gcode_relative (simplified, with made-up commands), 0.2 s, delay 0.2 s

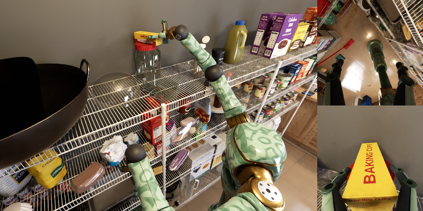R 489 -390 1944, 90 -40 -19, -41 -91 -1, 64, tips 0 -38 96, 0 37 97. L 399 168 1545, 0 0 -100, 0 -100 0, 83, tips 0 50 96, 0 -49 97. Camera 244 457 2122, 21 -79 -57, -97 -24 -2

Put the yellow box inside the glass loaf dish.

T1 G91 G1 X0.0 Y0.0 Z0.0 A0.0 B0.0 C0.0 S54.6
T1 M100 (thumb) 0.0 3.5 0.0
T1 M100 (index) 0.0 1.8 -0.1
